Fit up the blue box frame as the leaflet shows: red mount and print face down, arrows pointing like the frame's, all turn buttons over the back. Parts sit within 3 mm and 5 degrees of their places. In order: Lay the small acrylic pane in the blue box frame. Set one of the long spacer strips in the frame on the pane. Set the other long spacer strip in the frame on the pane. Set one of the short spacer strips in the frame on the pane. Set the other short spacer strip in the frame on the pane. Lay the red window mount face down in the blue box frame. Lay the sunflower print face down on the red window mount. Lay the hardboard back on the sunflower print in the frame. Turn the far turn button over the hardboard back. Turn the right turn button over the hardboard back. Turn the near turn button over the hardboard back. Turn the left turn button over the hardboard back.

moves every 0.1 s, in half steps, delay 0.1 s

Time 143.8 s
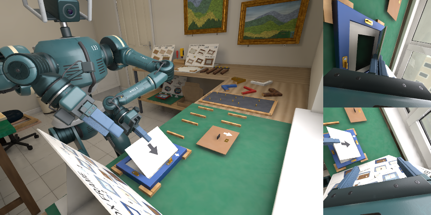C525 R466557339563578502554457428110e357523328 L480602391570560460545421459001e500548456

L499504498495496503500
L501504497495496503500
L503504498
L507500496
L507500496
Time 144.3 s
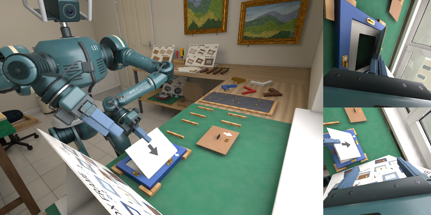C525 R466557339563578502554457428110e357523328 L480603391570560461547420463001e499550456

L505500497500500500513
hold
hold
L500502500
L500502500501500502508
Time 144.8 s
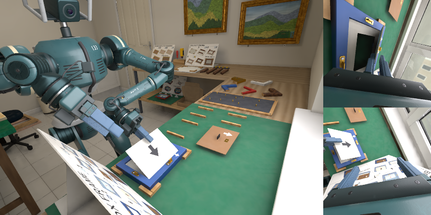C525 R466557339563578502554457428110e357523328 L481603390570560460547420463014e500549456

L500508500509502511500
L498514501517502520508
L495516503520500525500
L491518508520500525500e504496507
L485518514517500520500e503498505
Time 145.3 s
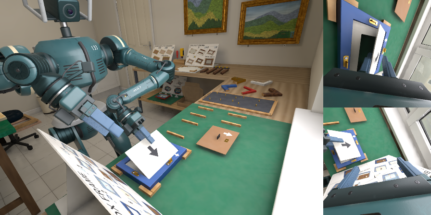C525 R466557339563578502554457428110e357523328 L481605390563570465555429456030e501549458

L482518516511500514500
L482520516507500508500
L482518513
L486516511
L492514507
